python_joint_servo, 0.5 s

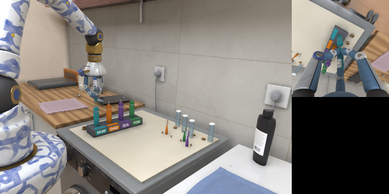R joints -49 22 -29 106 16 53 -71, 454 199 190, 2 5 -100, 11 99 6, 4, tips 0 -9 145, 8 5 146, -9 6 146. Torso joints 586. Base. Camera -27 -634 441, 66 70 -26, 73 -68 3
arm.servo_j([-0.857, 0.376, -0.500, 1.859, 0.274, 0.924, -1.237])
arm.gripper.move(0.004)
arm.move_thumb(0.000, -0.009, 0.145)
arm.move_index(0.008, 0.005, 0.146)
arm.move_middle(-0.009, 0.006, 0.146)
torso.move(0.586)
base.move(0.000, 0.000, 0.000)

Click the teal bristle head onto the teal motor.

arm.servo_j([-0.847, 0.383, -0.494, 1.863, 0.285, 0.915, -1.246])
arm.gripper.move(0.038)
arm.move_thumb(0.000, 0.018, 0.125)
arm.move_index(-0.028, -0.014, 0.109)
arm.move_middle(0.027, -0.016, 0.109)
